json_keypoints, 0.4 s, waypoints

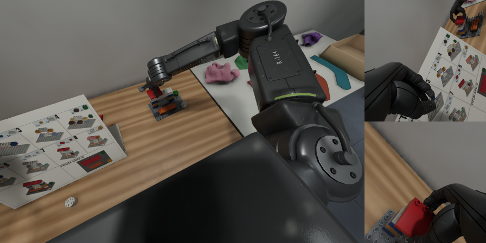R 556 -96 116, 0 0 -100, 99 10 0, 43, tips 12 10 105, 20 65 105, 5 66 105, -8 35 48, -19 35 43. L 380 383 317, 0 0 -100, -83 56 0, 3, tips 13 -31 105, 20 -47 106, 5 -47 106, -8 -34 56, -18 -33 51. Base. Camera 113 -28 561, 45 -23 -86, -45 -90 0
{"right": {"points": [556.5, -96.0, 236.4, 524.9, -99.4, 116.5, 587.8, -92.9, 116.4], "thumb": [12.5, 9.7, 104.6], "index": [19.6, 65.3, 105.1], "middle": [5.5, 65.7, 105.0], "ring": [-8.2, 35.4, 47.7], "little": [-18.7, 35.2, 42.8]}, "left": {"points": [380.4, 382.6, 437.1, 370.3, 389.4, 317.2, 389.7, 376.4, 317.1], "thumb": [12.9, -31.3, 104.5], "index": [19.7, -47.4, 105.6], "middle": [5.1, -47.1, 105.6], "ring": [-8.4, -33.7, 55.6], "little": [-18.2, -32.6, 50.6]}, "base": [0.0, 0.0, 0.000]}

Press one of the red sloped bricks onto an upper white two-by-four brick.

{"right": {"points": [556.0, -96.9, 228.1, 531.9, -98.6, 108.0, 580.5, -95.1, 108.1], "thumb": [13.7, 20.3, 103.6], "index": [19.0, 59.6, 104.7], "middle": [5.4, 60.3, 104.0], "ring": [-8.3, 35.1, 48.0], "little": [-18.5, 35.3, 42.7]}, "left": {"points": [380.5, 382.5, 437.3, 370.6, 389.3, 317.4, 389.7, 376.5, 317.3], "thumb": [13.1, -31.3, 104.5], "index": [19.5, -46.8, 105.6], "middle": [5.2, -47.3, 105.7], "ring": [-8.4, -33.0, 55.5], "little": [-18.1, -32.6, 50.6]}, "base": [0.0, 0.7, 0.000]}
